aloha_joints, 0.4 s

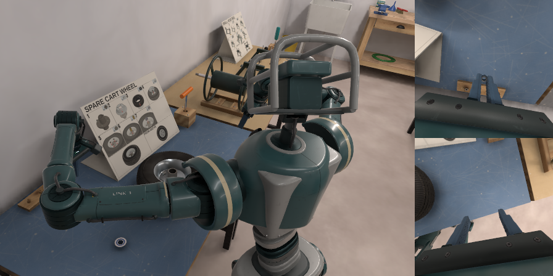R joints 93 56 -69 129 -91 100 41, 392 -199 206, 31 2 -95, 49 -86 14, 64. L joints 86 71 -80 92 -95 94 -127, 470 439 118, 6 4 -100, -54 84 0, 12. Torso joints 383. Base. Camera -394 574 844, 66 -50 -56, -55 -83 10
[1.500, 1.238, -1.394, 1.598, -1.654, 1.635, -2.219, 0.11, 1.616, 0.983, -1.213, 2.253, -1.593, 1.743, 0.711, 0.58, 0.383, 0.000, 0.000, 0.000]

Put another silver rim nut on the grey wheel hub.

[1.540, 1.199, -1.377, 1.891, -1.594, 1.709, -1.900, 0.00, 1.617, 0.983, -1.212, 2.253, -1.593, 1.744, 0.711, 0.58, 0.383, 0.000, 0.000, 0.000]
